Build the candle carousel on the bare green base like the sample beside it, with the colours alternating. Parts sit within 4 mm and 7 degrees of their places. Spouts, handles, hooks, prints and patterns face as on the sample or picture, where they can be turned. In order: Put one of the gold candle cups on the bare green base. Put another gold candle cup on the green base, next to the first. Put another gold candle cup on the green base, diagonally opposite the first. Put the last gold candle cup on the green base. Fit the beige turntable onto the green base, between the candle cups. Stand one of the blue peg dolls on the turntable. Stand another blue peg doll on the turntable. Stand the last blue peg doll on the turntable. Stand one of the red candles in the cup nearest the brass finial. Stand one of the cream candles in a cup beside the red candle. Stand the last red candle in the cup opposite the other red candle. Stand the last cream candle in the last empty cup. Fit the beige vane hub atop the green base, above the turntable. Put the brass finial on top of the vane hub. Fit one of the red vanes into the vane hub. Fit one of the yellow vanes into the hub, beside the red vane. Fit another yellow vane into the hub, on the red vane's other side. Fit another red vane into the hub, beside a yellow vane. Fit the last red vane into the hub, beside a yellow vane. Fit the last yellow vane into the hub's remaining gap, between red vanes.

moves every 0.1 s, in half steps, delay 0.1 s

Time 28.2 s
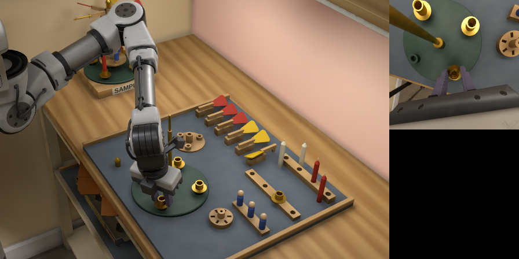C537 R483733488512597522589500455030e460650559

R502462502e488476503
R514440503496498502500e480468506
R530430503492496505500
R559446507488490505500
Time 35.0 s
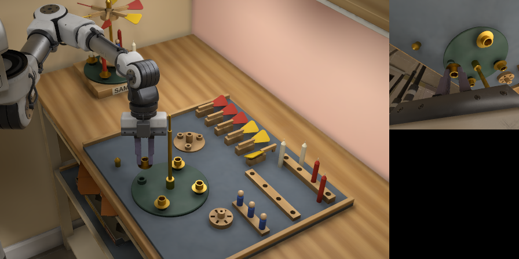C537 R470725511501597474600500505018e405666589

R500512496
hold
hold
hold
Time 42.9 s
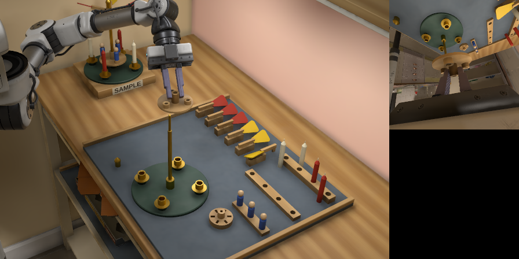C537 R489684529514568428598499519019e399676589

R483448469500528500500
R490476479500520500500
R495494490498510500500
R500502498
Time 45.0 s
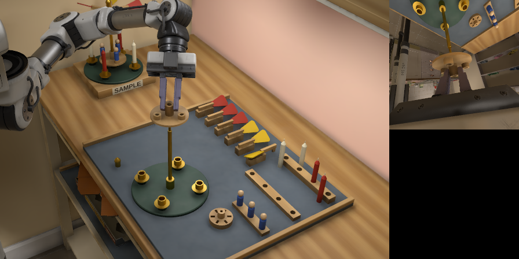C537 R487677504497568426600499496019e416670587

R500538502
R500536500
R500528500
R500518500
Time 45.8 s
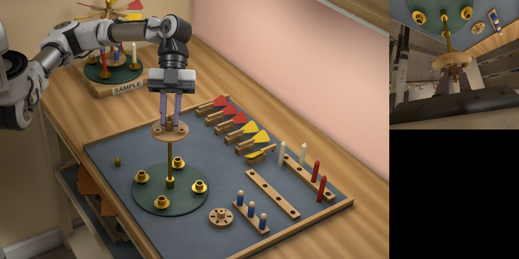C537 R487688504497568426600499495019e414677587

hold
R500520502e494502501
R500540500
R500556502
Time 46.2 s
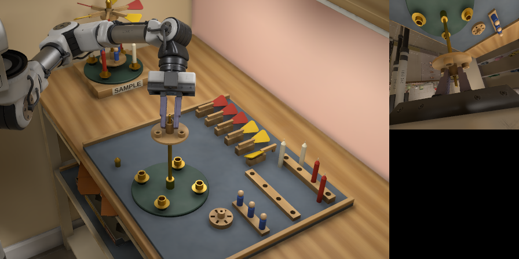C537 R487691504497567426600499496019e414678587

R500562502
R500564502
R500564502
R500566502e492528497
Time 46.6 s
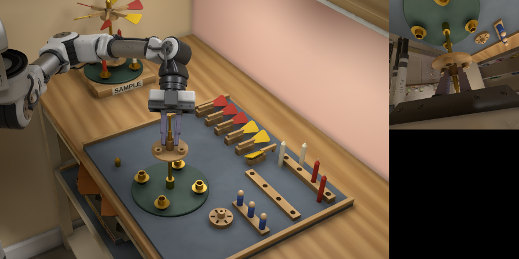C537 R487704503497567426600499495019e412685587

R500564502e492524497
R500564502
R500560502
R500548502
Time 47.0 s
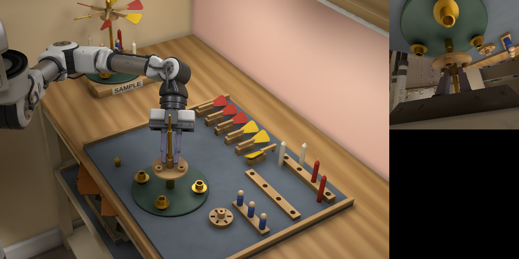C537 R487718503497567426600499495019e410691586

R500532502
R500522502
R500518502
R500510502
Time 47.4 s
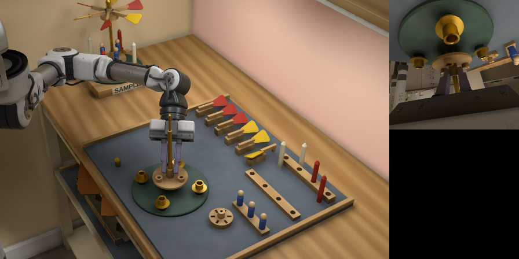C537 R487725503497567426600499495019e408696585

hold
R500504502
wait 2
R500502502
R500502502502500502510
R500500502502500502509
hold
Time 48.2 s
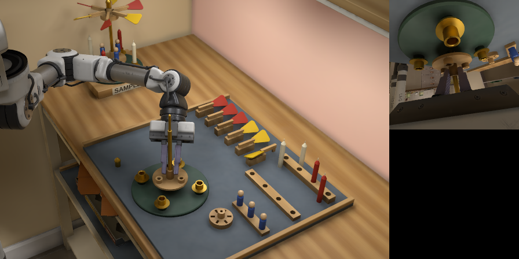C537 R487725503497567426600500495019e408696585

hold
hold
hold
R500498502
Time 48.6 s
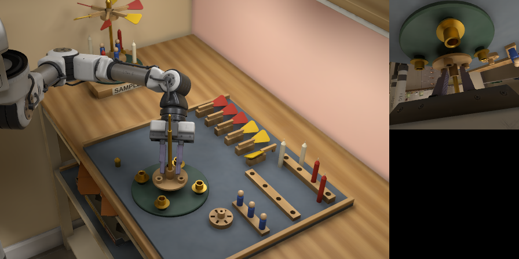C537 R487725504497568427600500495028e409696585

R499488512
R504476526
R517466535502500500500
R537464535504502500500e528468503
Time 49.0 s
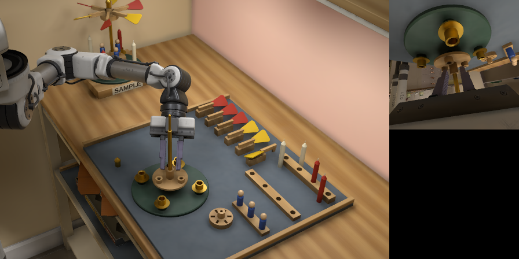C537 R487723507497568427600500496028e408695586

R568478522508502499500e564462496
R597492505512500499500e593460486
R607498486516500499500
R604498471518500498500
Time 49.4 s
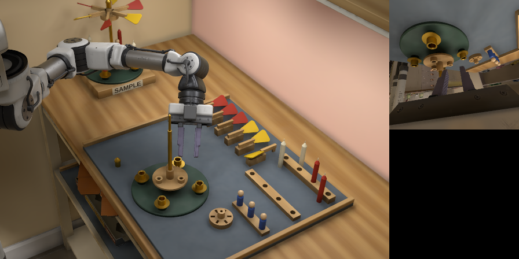C537 R504718511496573432600500495028e427685583

R592498450516500499500
R580500433516500499500e594460453
R569500419516498499500
R559500416516498499500
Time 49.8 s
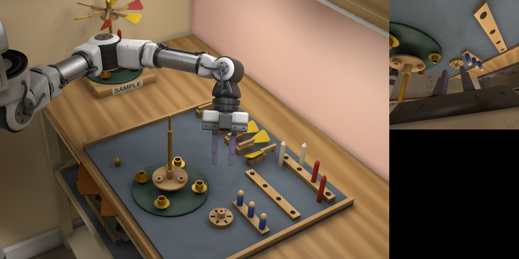C537 R521717502496580440600501494028e443679576

R538514436510500499500
R523526462506500497500
R511524485
R502512496
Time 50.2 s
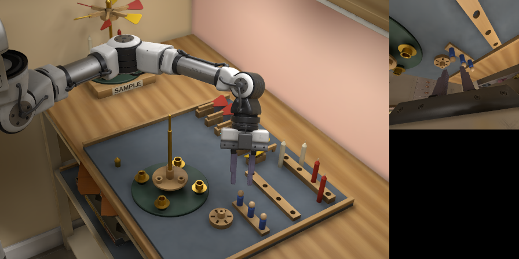C537 R531720489497585447600500494028e456676566

hold
R500502500
hold
hold
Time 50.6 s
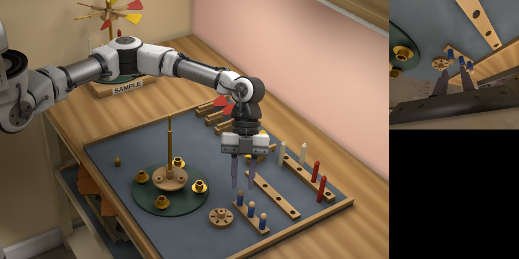C537 R531722488497585447600500494028e457677566

hold
R498516502
R496536504
R498548504e498518500
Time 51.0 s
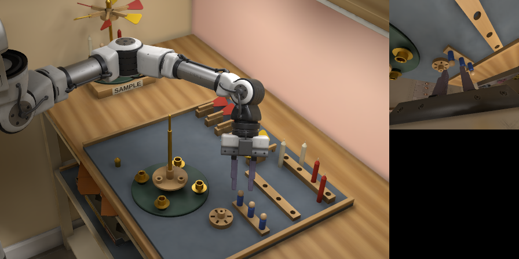C537 R531724488497585447600500494028e456677566

R498548500
R500538500
R500528500
R500514500
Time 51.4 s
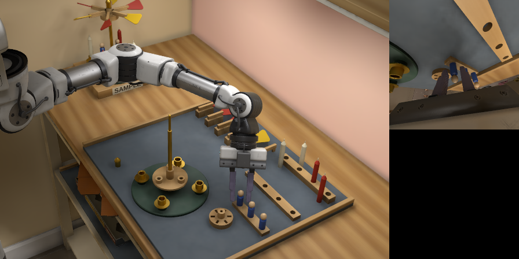C537 R531733489497585447600500494028e456682566

hold
hold
R500498500500500502472
hold
R500500500
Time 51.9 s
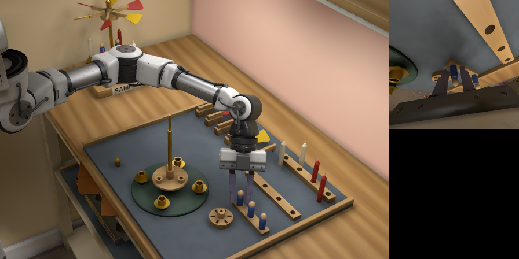C537 R531734489497585447600500494028e456683566

hold
hold
hold
hold
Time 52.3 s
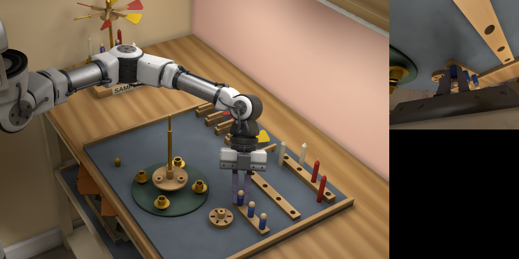C537 R531734489496585447600501494015e456683566

hold
R500482500
R498464504
R486452523500502498500
R470452545500504498500e465472533
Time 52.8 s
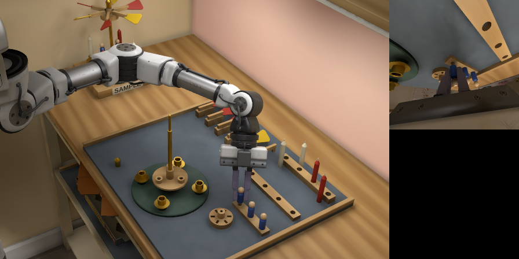C537 R531731489496585447600501494015e456681566

R456462568500508500500e451478541
R445474579500508502500e440490544
R430478575500508502500e432496544
R419480562500510500500e426496543
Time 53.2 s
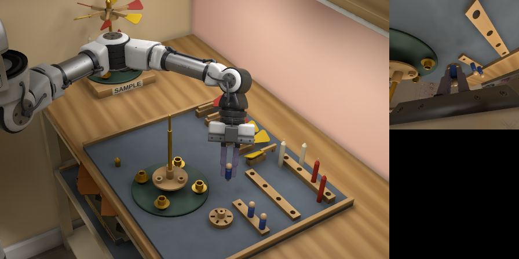C537 R522722502495585447599500490015e445677575

R409480540500510500500e423492539
R402480523500510502500
R398480509500510502500
R404484503498508502500
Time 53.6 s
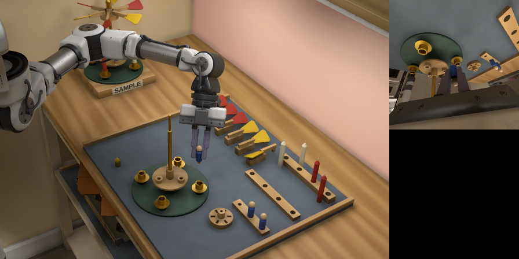C537 R502718512491585448599500483015e428676583

R432502500498506502500
R464520497
R486522497500502500500
R496512500
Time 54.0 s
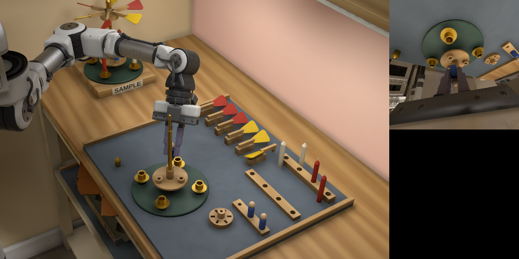C537 R486718512488584448598500479015e416679587

R500504500
hold
hold
hold
hold
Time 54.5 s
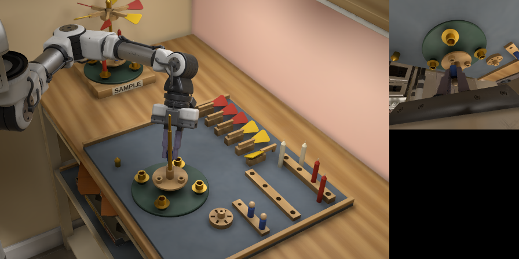C537 R486719512489585448598500478015e416679587

R500502500
R500506500
R500510500e498500500
R500510500500500502500e500500500
R500510500e500502500
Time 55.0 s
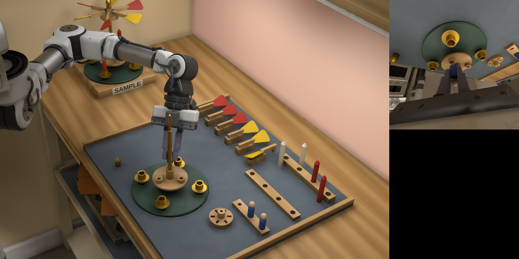C537 R486721512488585448598500478015e416679587

R500512500500500500500e498506500
R502512500e500502500
R500512500e500502500
R500512500e498508500
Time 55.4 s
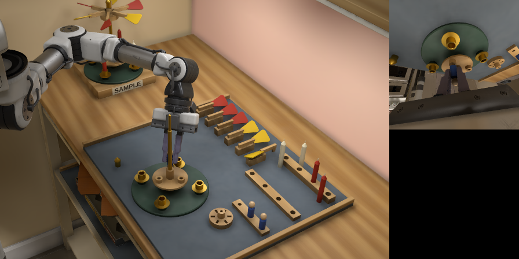C537 R486723512488584448598500478015e416680587

R500514500e498506500
R500514500
hold
hold
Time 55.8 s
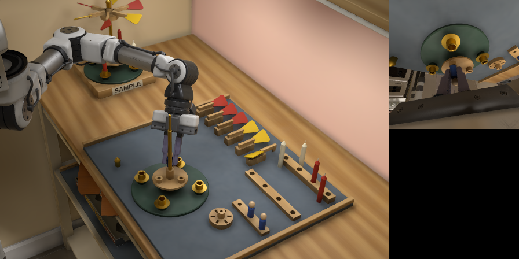C537 R486724512488584447598500478015e416680587

R500504500
R500502500502500500510
R500500500500500500507
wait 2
R500498502
R503486510
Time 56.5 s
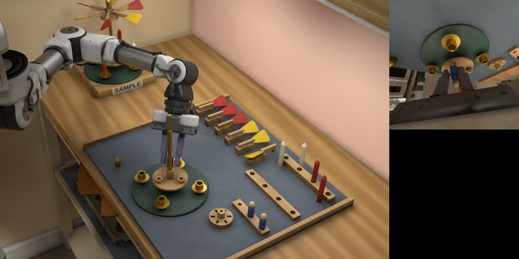C537 R486724512488584447598500478025e416681587

R504472518
R504464522
R510462521502500500500
R530464517510498499500
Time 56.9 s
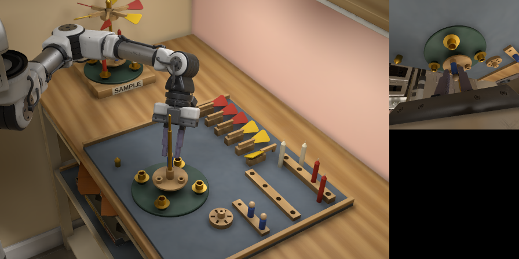C537 R487719515488584447598500479022e415678587

R553470509520496496500
R574486493530496493500
R587504480535496493503e593434463
R588510472537494493500
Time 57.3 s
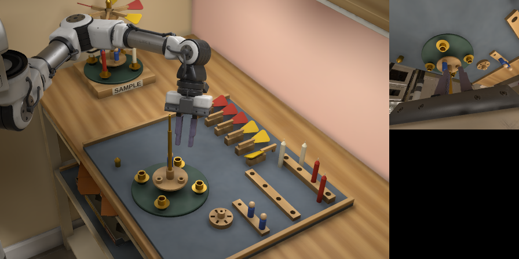C537 R498713517492591459598500481022e425669585

R585510468537494493500
R579510463537494493500
R572510455539494492504
R565508446539494492500
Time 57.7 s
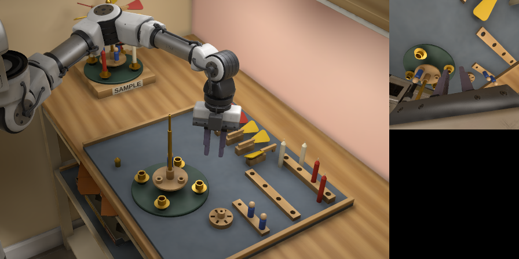C537 R516715510497599486599501485025e447657572

R557508439537492493500e588460404
R548506431538492495500e583466394
R544506426538494495500e578476385
R539506422538494495500e569484377
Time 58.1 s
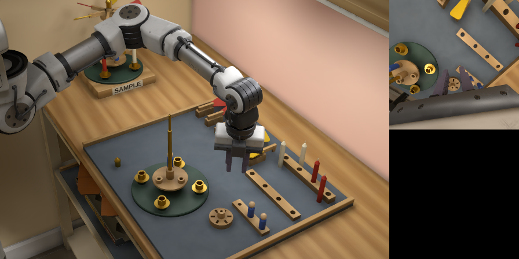C537 R529717498501599515600501490026e466649552

R534506429536496497500
R524516452524498498500
R512528475512498499500
R505524491
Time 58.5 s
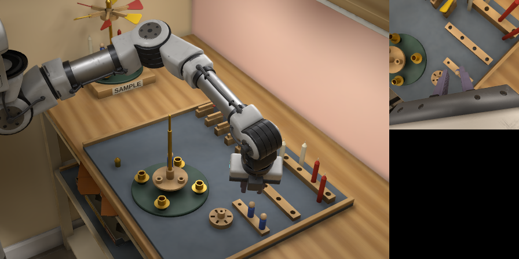C537 R536719483502592539600500494026e478648528

R502512498
hold
hold
hold
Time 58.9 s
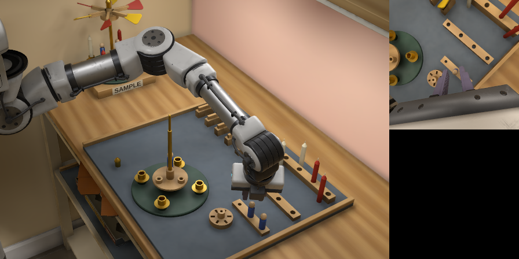C537 R537722482502591540600500494026e480650526

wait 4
R498500500
hold
hold
hold
R500518502502500498500
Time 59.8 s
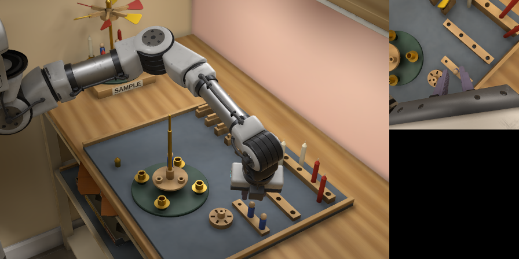C537 R537722482502592540600500494026e480650526

R500536504
R500546502
R500546500e506518495
R500538500
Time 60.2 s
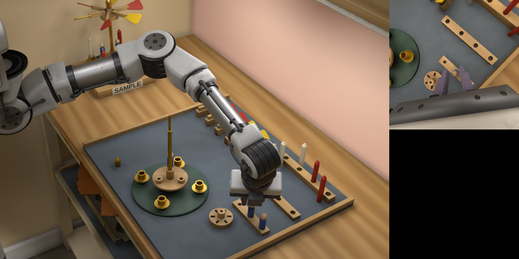C537 R537728483503591541600499494026e480654526

R500526500
R500514502
hold
R500500500
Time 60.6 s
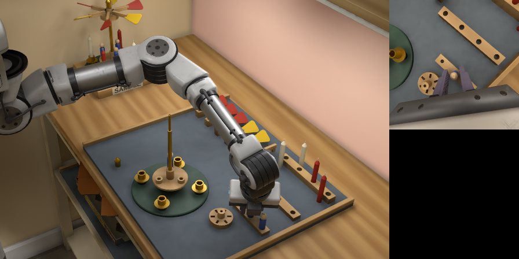C537 R537735483503591541600500494026e481656526

R500500500500500500474
hold
hold
hold
hold
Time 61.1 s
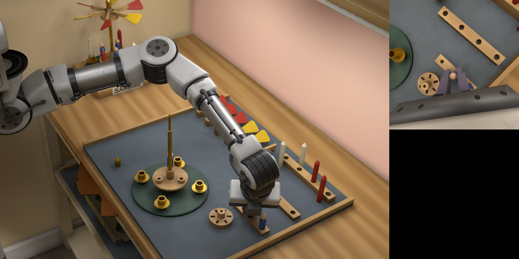C537 R537735483503591541600500494015e481656526

hold
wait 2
R500482500
R496464500
R472454501500506500500
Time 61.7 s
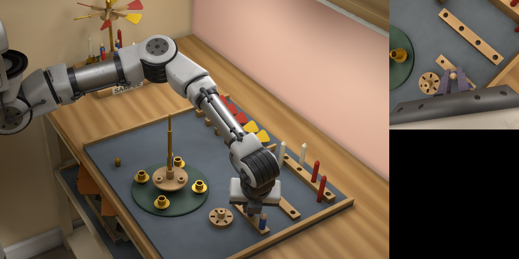C537 R537732483503591541600499494015e481656526

R446454501500514500500e477456534
R424464503500520502500e472452541
R408476504500524502500
R400482505502526502500
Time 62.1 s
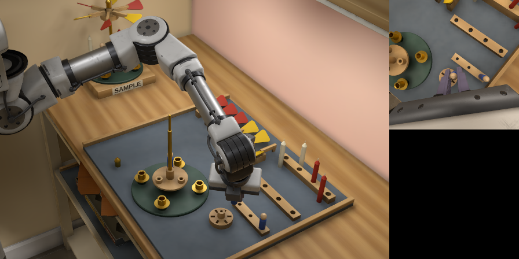C537 R524723483508591540598499482015e476647532

R398484507502526502500
R399484511500524502500e469498553
R401484517500522502500e467504555
R406486529500520502500
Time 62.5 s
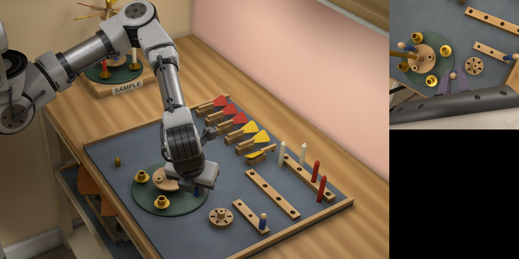C537 R502719485515591538593499464015e469642543

R412484544502518502500
R427486563
R444490573500502500500e428486569
R465506557e444494551
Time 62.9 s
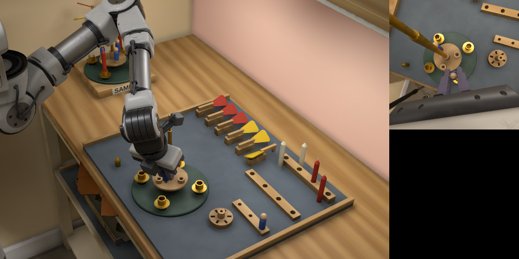C537 R485716496519591537589500454015e458640557

R483522532e474506526
R495522512
R498512504
hold
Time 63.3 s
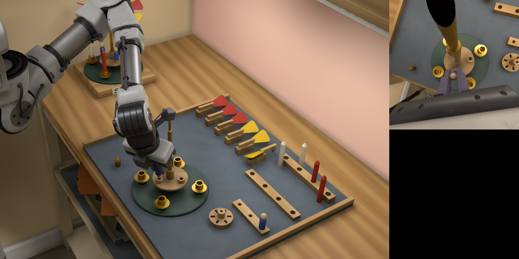C537 R481720502519591537589500454015e450640564

hold
hold
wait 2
R502502502500502500500
R502506504
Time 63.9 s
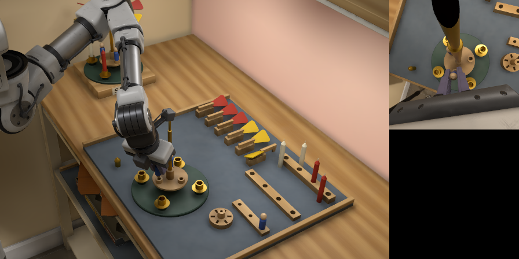C537 R481720502519591537589500454015e450641564

R502508504
R502510502
R500510500
R500510500
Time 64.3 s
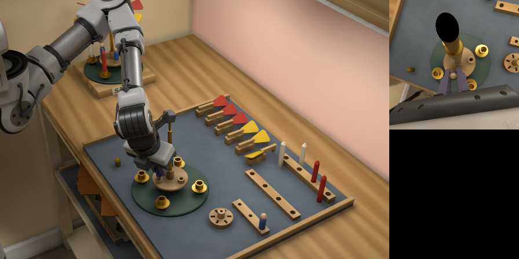C537 R481722503520591537589500454015e450642564

R500512500
R500512500
R500514500
R500514500
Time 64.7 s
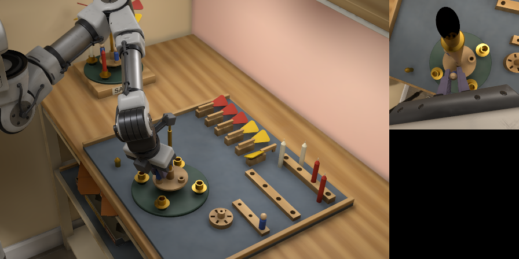C537 R481723502520591537589500454015e451643564

R500512500
R500510500500500502500
hold
hold
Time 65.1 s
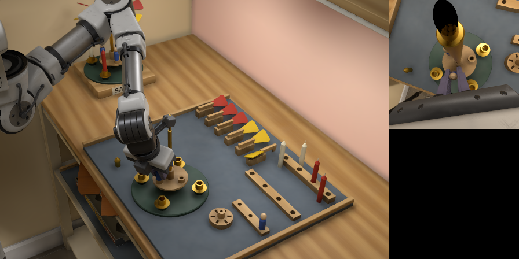C537 R481724502520591538589500454015e452643564

R500504502
R500502502498500502510
R500502500500500500507
R500502500500500500500
hold
